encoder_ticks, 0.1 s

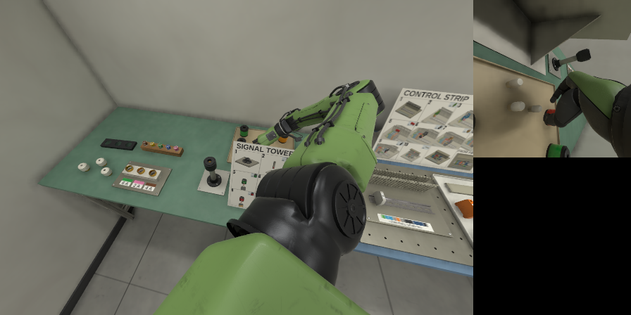R joints -53 86 72 50 9, 331 -537 71, 52 -8 -85, 21 98 3, 16, tips 15 25 124, 15 69 125, 7 44 74, -10 40 66. Torso joints 708. Base. Head -52 54. Camera 95 -58 694, 36 -46 -81, -79 -61 0
1446,3027,2864,2614,2146,16,15,25,124,15,69,125,7,44,74,-10,40,66,708,0,0,2048,1456,2662

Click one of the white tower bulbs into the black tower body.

1457,2998,2890,2549,2160,17,15,24,125,15,69,125,6,44,74,-10,40,66,708,0,0,2048,1457,2662
